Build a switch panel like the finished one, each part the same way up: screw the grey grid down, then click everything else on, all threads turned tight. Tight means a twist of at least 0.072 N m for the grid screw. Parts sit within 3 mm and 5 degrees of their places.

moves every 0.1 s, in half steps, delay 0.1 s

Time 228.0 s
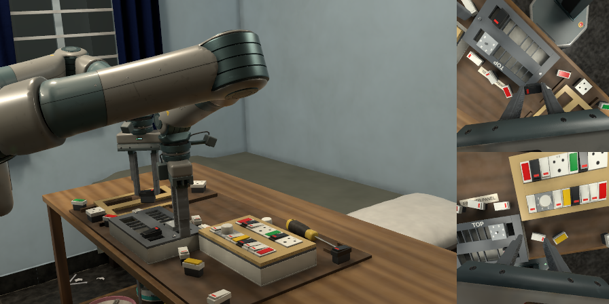C514 R464624543500600501523501403056e498523473 L433618603500600501400500497043e378529663

L467492378499408498500
L470492391499416498500
L478494419497438500500
L485496452498462501500
R497498500500502500500
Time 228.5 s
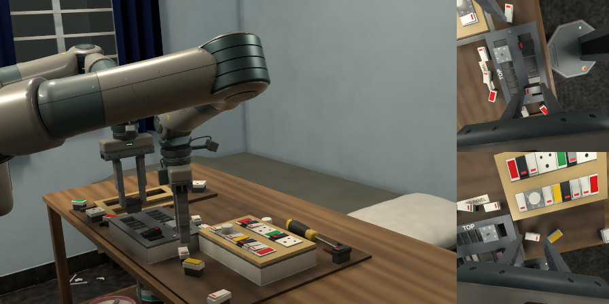C514 R464624542500600500521500402056e498523472 L428616583500600500415500448043e390528655

hold
hold
R498498501500500500500
hold
hold
R497500500
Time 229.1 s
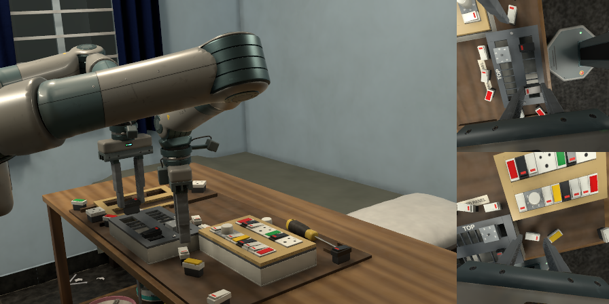C514 R464624542500600500520500402056e498523471 L428616582500600500416500445043e390528655

hold
L497500500
L496500498
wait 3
R499508498 L500514500
R499520498 L500532500e504520502
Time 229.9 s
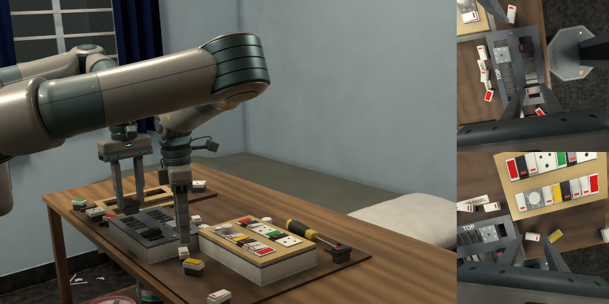C514 R464624542500600500521500402056e498524472 L428617582500600500416500445043e390528655

R499536498 L500546500e509528498
R497544500 L500552500
R497544500 L499552498
R497538500 L499552498
L497546500
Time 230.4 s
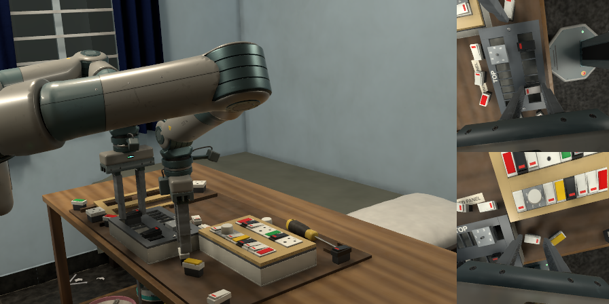C514 R464632542500600500521500402056e499529473 L428626582500600500416500445043e392534654

R497512500 L497542500
R500504500 L497536500
hold
hold
R501500502500500500479
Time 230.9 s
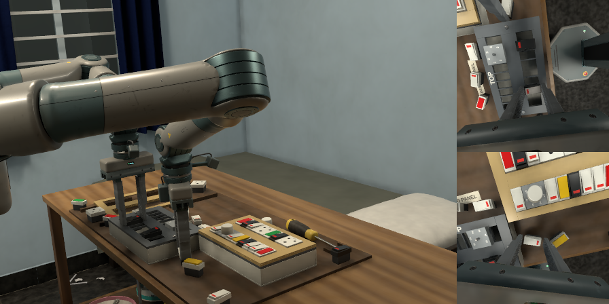C514 R464634542500600500521500402056e499531474 L428628582500600500416500445043e392536654

hold
hold
R500498500
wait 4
R500498503
hold
hold
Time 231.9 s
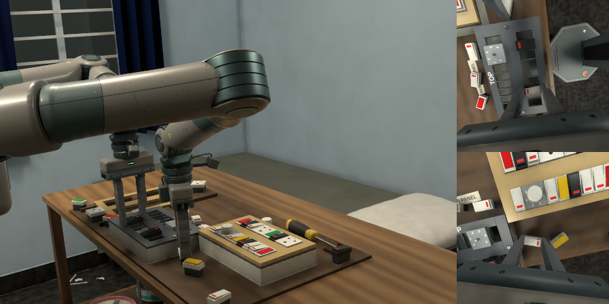C514 R464634542500600500520500402044e499531474 L428628582500600500416500445043e392536654

R501498502
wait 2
L497518500
L497506500
L497502500
L497502500500500500511
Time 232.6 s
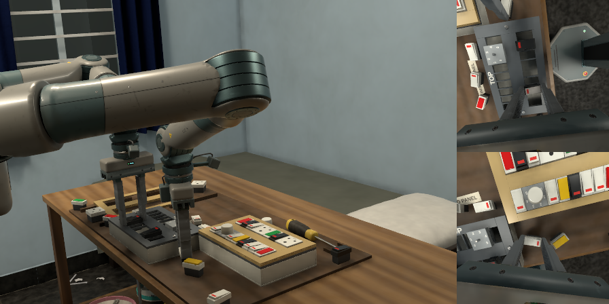C514 R465634542500600500520500402044e499531474 L428628582500600500416500445043e392536654

L497500500
L497498500
hold
L497492500
L497478500
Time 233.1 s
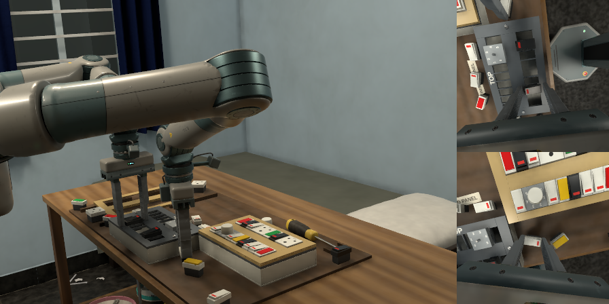C514 R464634542500600500521500402044e499530474 L428628582500600500416500445054e392536654

R497498500 L494462505500496500500
R497484500 L474454531500472500500e460466527
R497464500500498500500 L447458561500442500500e419470556
R497428505500492500500 L421474595499414498500e379484575
R492400515500480500500 L403494615500396500500e353502584
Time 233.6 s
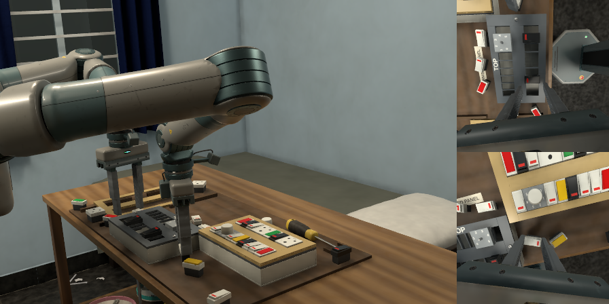C514 R465629542500600500522500402044e499527473 L422621590500600500433500426054e382530661

R486400536500450500500 L397508626500388500500e330514585
R479420555500420500500 L394514628498384501500e316520574
R476450568497398500500 L392516629500382500500e305522562
R475472575500388500500 L394516628501382502500e304522548
R473486576500384500500 L393514627501382502500e304524529
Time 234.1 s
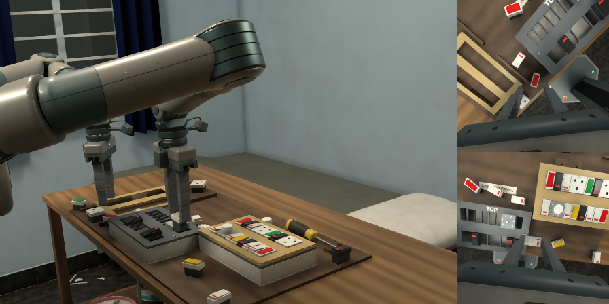C514 R461615553500600499568500427044e496518481 L401623616501600499508499400054e344534676

R473494576500384500500 L393514627501382502500e299526515
R475500575500384500500 L393514627501382502500e302526499
R473500576501384502500 L396514624501384502500e315524485
R473502576501382502500 L406512612501396502500
R475504575503384500500 L421512595501412502500
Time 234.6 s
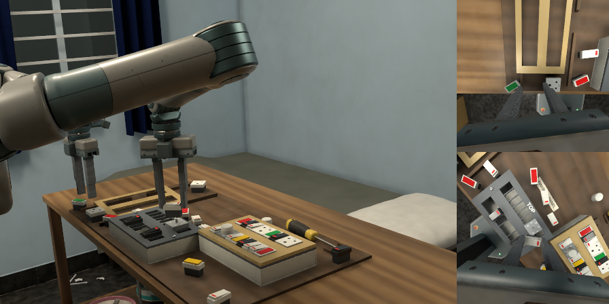C514 R456614569500600499600500500044e494519498 L380626642501600499579499438054e304539676

R478510566503396500500 L447508561501442502500
R483514554502412499500e484520558
R489512533500442500500
R493506516
hold
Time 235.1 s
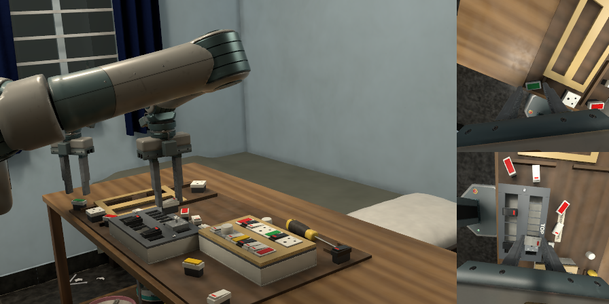C514 R453616579500600499585500553044e491523508 L373627650500600500592500460054e293541673

hold
hold
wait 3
R500500494 L502496496
hold
hold
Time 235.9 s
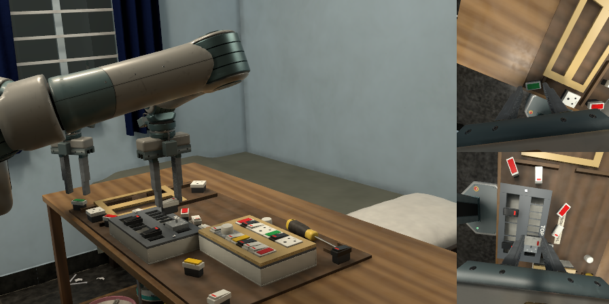C514 R452616579500600499584500554044e491523508 L373627650500600500592500460054e294541674

R499498496
hold
hold
R499514496503498500500 L500512497
R499532496 L500526497
R498546494503498500500 L500540497
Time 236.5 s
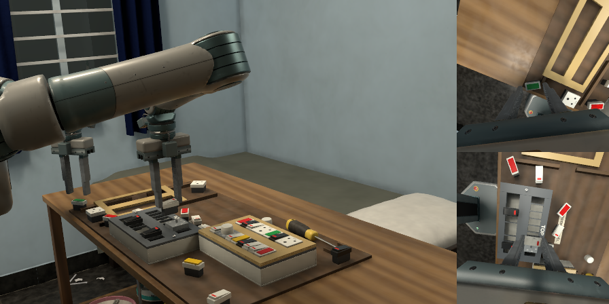C514 R452618579500600500584500555044e492524508 L373629650500600500592500460054e294541674

R499552496 L500540500
R497552497 L499530498
R500552497 L499514498500500500480
R500546497
R500542497
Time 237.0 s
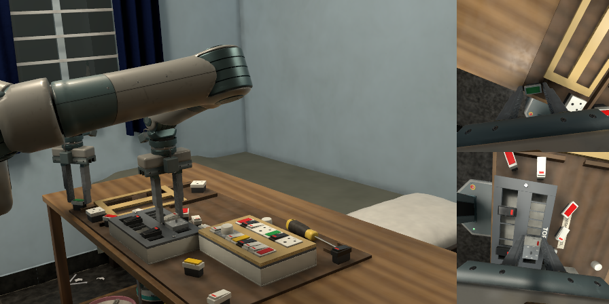C514 R452627579500600501583499555044e492530509 L373634650500600500592500460044e295543674

R500540497
hold
hold
hold
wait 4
L503500500
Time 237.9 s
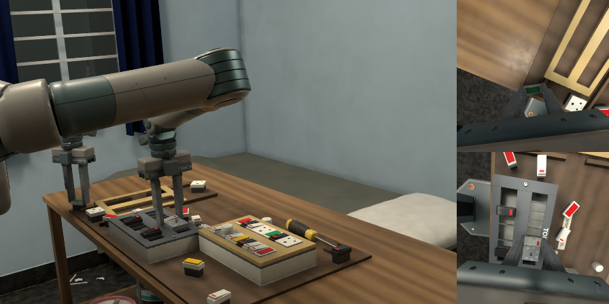C514 R452628579501600501583499555044e492531509 L373634650500600500592500460043e296543674

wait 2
R499516496
R499504496 L503496500
R499500496 L503474500
R499500496500500503511 L502448499
R499498496e498496501 L504414489502506499500e496472498
L515400474500518500500e513464502
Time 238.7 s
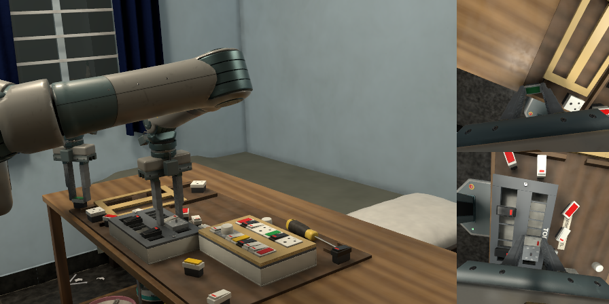C514 R452628579500600501583499555044e492531509 L374630651500600500592500460043e294541674

R499496498 L543412442500546500500e560460514
R499492498 L569440409501574502500e619460525
R500478497 L590466383501596502500e667462525
R503462492500504500500 L599482370500606500500e689464517
R511454461500522500500 L601490366497610500500e695470503
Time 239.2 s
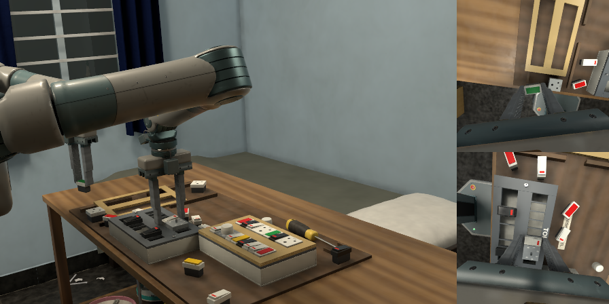C514 R452626579499600501584500555055e492528508 L385616636500600501567501426043e318533678

R523454425500542500500 L600494364497612500500e702476487
R535470388500564500500 L601494363499612498500e701480473
R544488364500578500500 L603492362499612498500e700484457
R549506352500586500500 L603494362499610498500e695488441
R550518349498588501500 L602494364499610498500e686492427
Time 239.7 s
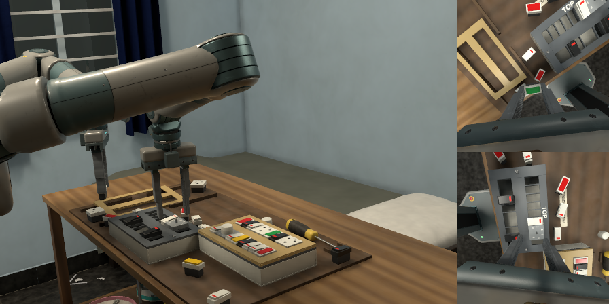C514 R459620561500600501598500521055e497524486 L406615609500600500494500400043e359528672

R548526350498588501500 L602496364499610498500e675498418
R546530355498586501500 L601498369499608498500e661500409
R541530370498578501500 L590506381499598498500
R534526392499566498500 L573514401499582498500
R521516429499542498500 L547512436499554498500
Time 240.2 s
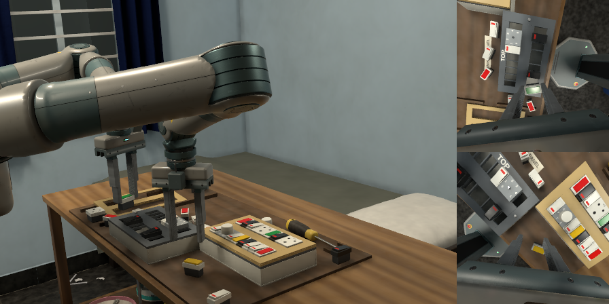C514 R469626532500600501593501463055e497529455 L427615583499600500428500431043e391528654

R508508464499522498500 L522508468
R501502489
hold
hold
hold
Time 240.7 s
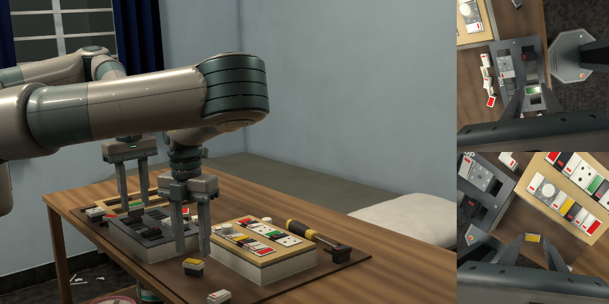C514 R471627525500600501587500450055e497530450 L431616577500600500417500445043e395529651

hold
hold
R495498504 L494498502
hold
hold
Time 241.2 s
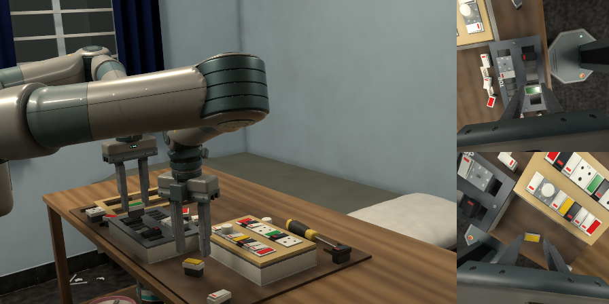C514 R471627525500600501587500450055e497530450 L431616577500600500417500445043e395529651

hold
hold
R497512500 L496516501500502500500
R497526500 L496532501
R496538501e506520516 L496546501
R497538503 L497552500
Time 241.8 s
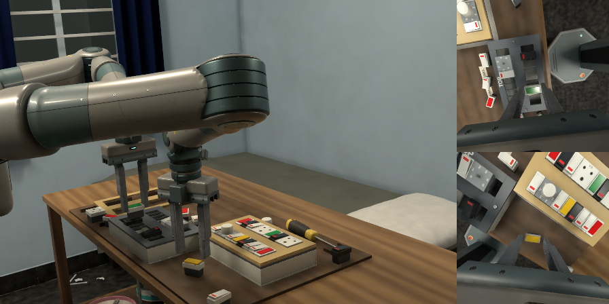C514 R471630525500600501587500450055e497532451 L431619577500600500416500445043e396532651

R496528501498500501500 L496552501
R497516500500500500480 L496552501
R497504500 L497546500
L497542500
L497540500
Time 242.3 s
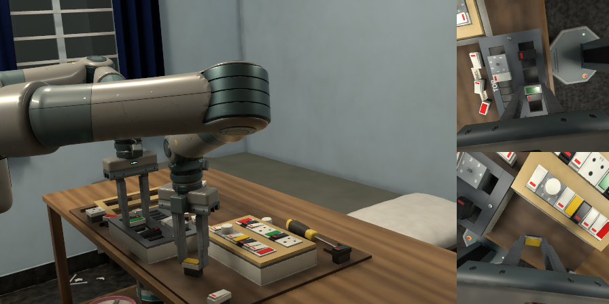C514 R470634526500600501587500450044e498534452 L431628577500600500416500445044e397538651

hold
hold
hold
L496518501
L496504501
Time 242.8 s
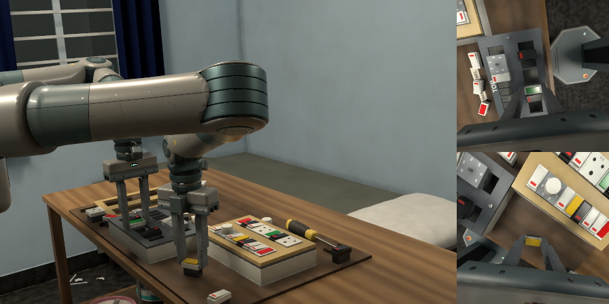C514 R470634525500600500587500450044e498534452 L431628577500600500416501445043e396538651

L496502501
L496500501500500500511
hold
L497498500
hold
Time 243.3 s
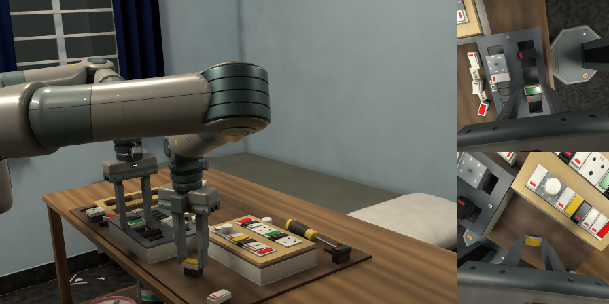C514 R470634526500600500587500450044e498534452 L431628577500600500416500445054e396538651

R500498500 L499490498
R500486500 L497478500e500480497
R497466503 L494462505500496500500
R493434514500494500500 L477456525500476500500
R485412531500484500500e498444528 L455458552500450500500
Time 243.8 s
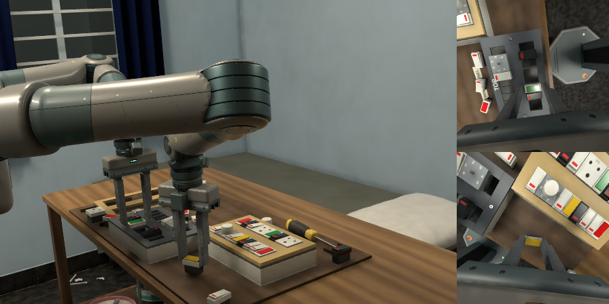C514 R470630526500600501587500450044e497531451 L430624578500600500418500443054e395534652

R471414567499464498500 L433478579500426500500
R458430605499444498500 L419496596498410501500
R448452629497430500500 L411512605498400501500
R445464642498424501500e496474661 L410516607500398500500e362516576
R444474643500422500500e488482661 L408518605500396500500e356516569
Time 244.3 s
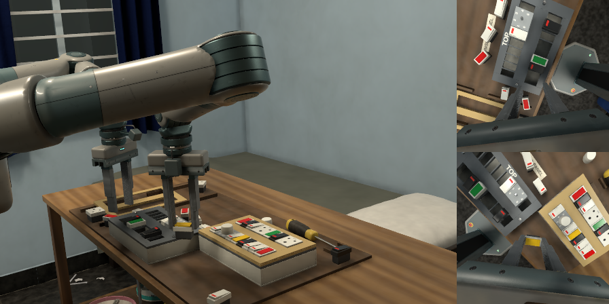C514 R463617546500600499599500486044e498522474 L415622597500600500466500406054e372534667

R442480645503420500500e480488657 L407516604500396500500e347516558
R442488645503420500500 L407516604500396500500e337520550
R443496642503420500500 L409518602501398502500e337524540
R449506628501430502500 L421516592501408502500e355518527
R458512605503442500500 L435512575501424502500
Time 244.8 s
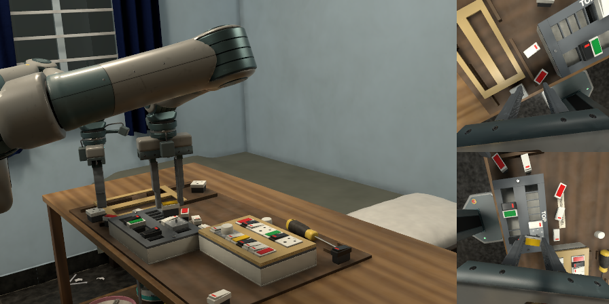C514 R452615575500600499592500540044e492521505 L397626618500600499537499407054e340538677

R474510568503462500500 L458506546501452502500
L477504522
R497502508
hold
R500500497500500500500
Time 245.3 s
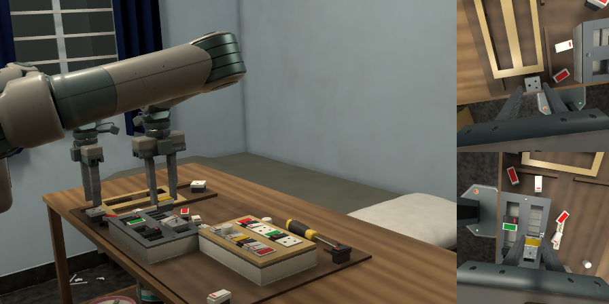C514 R449616584500600501584500555044e490523513 L392627624500600500555500417054e330539678

hold
R500508497 L500506497
R500522494 L500518497
R500538494 L502532496
R502548496 L503540497500498500500
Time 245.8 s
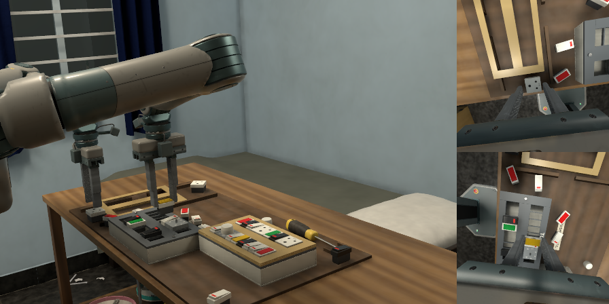C514 R449619584500600500584500555044e490525514 L392630624500600500555500417054e330540678

R500552497 L502536499
R500552497
R499548498 L499508498502500499480
R499544496
R499542496 L500500497
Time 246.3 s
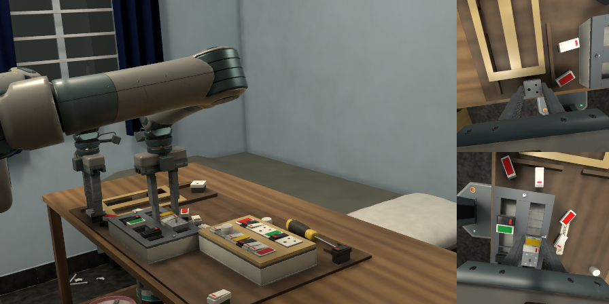C514 R449627584501600500584499555044e490531515 L392634624500600500556500417044e331543678

hold
hold
hold
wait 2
R499518496
R499506496
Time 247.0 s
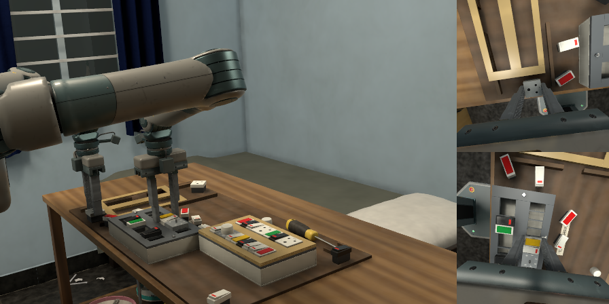C514 R449628584501600500584499555044e490532515 L392634624500600500556500417043e331543678

R499502496
R499500496500498503511
hold
R499498498
R499494498500500500500
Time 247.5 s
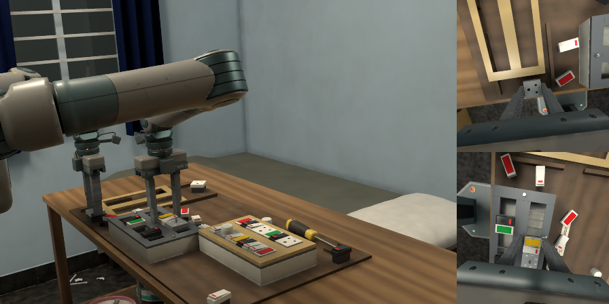C514 R449628584500600500583500555055e490532515 L392634624500600500556500417043e331543678

R499492498
R497478497e497482503
R502462499500504500500
R508452503500526500500
R518452508500550500500 L499496498
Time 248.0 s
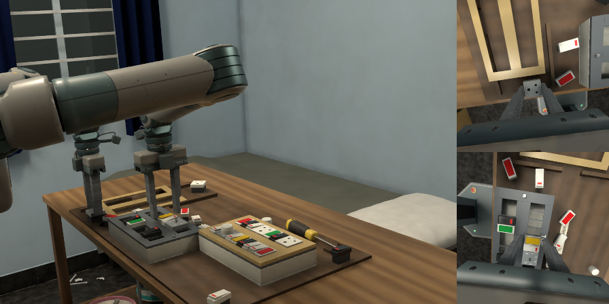C514 R449623584500600500585500552055e490528514 L392634624500600500556500417043e331543678

R526466515500576500500 L499480498
R531482518500594500500 L500456497500502500500
R534494518500602500500e497494505 L505424493500508500500e502456499
R537500518500606500500e495494507 L513406481500518500500e517444498
R537502518500606500500 L531414460500546500500e554444493
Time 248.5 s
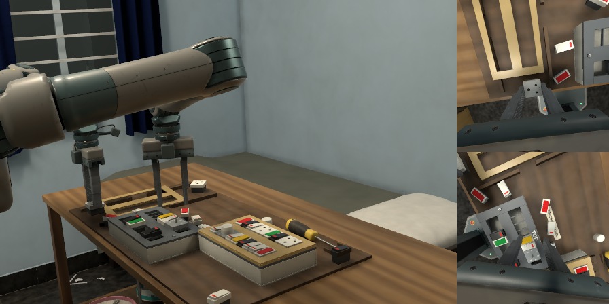C514 R456619588500600500600500492055e490525514 L393625624501600500553500415043e331538678

R537502521502608499500 L552436437501576502500e597456487
R537504521502608499500 L568460420500600500500e626468478
R537508521502608499500 L575476412500610500500e640478469
R537516518500606500500 L576486408500614500500e641482461
R535524520500604500500 L576488408500616500500e635488458
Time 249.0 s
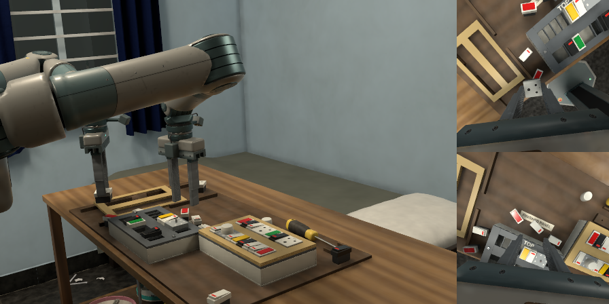C514 R463621592500600500567500425055e489524516 L406616609500600501491501400043e354530674

R533534517500594500500 L575490406500616500500e630490452
R526534515502578499500 L575492409497614500500e620494447
R515526508502552499500 L569502417497602500500e606502448
L558510429499586498500e587510454
L536510453499558498500e556510467
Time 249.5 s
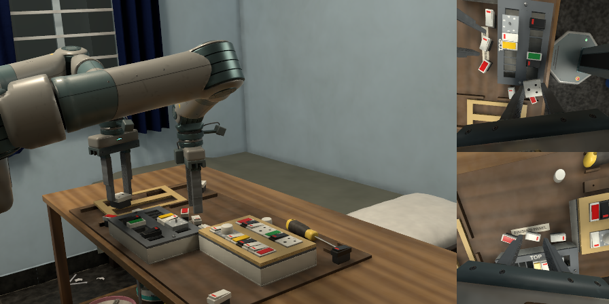C514 R468627595500600500523500403055e488528519 L420616592499600500425500434043e379529663

hold
L505500490
hold
hold
hold
